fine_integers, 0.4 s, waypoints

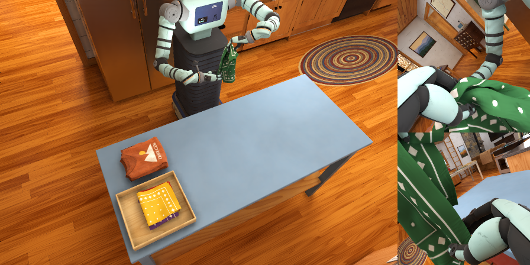R 441 -107 1008, -48 82 -31, 86 51 0, 18, tips 13 25 104, 17 55 105, 3 55 105. L 459 -48 1162, -12 -26 -96, 42 86 -29, 0, tips 13 -36 103, 18 -48 105, 3 -47 104. Base. Camera 1439 -755 2098, -50 27 -82, 44 90 3
44145,-10655,100821,-9652,-16896,-7050,1786,1295,2470,10389,1749,5496,10502,334,5536,10521,45875,-4807,116203,-6844,-29701,4400,0,1330,-3579,10265,1797,-4802,10487,344,-4689,10433,0,0,0

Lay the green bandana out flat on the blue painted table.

44143,-10652,100822,-9649,-16895,-7052,1195,1310,3046,10300,1750,5040,10463,334,5186,10439,45874,-4807,116211,-6847,-29700,4397,0,1457,-4855,9743,1703,-3709,10052,371,-4234,10228,10,10,1
